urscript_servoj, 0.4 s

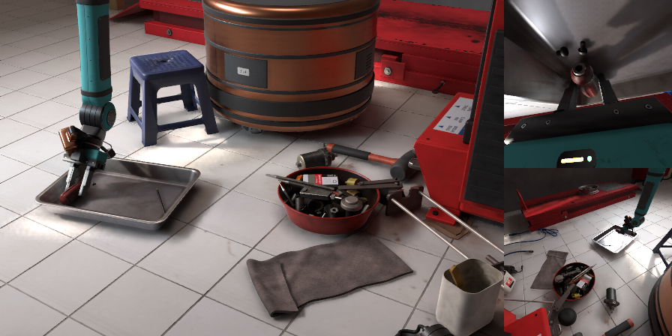R joints -30 76 97 -29 -35 5, 746 466 21, 37 53 -76, -82 57 0, 36. Camera 559 1918 836, -19 -86 -48, -98 22 -1
servoj([-0.5217, 1.3330, 1.6929, -0.5125, -0.6044, 0.0861])
rq_move(171)

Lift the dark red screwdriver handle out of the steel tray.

servoj([-0.5350, 1.2919, 1.7034, -0.5178, -0.4941, 0.0900])
rq_move(255)
